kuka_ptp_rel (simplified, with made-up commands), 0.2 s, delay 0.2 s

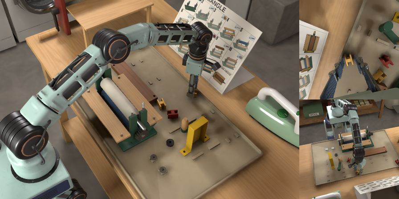R joints -11 63 -20 50 19 70 47, 700 32 48, 0 0 -100, -79 -61 0, 42. Torso joints 368. Base. Camera -9 -695 1112, 37 55 -75, 83 -56 0

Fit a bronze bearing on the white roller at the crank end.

PTP_REL {A1 -0.04, A2 0.02, A3 0.01, A4 -0.06, A5 0.00, A6 0.05, A7 0.04}
GRIP(0.2)
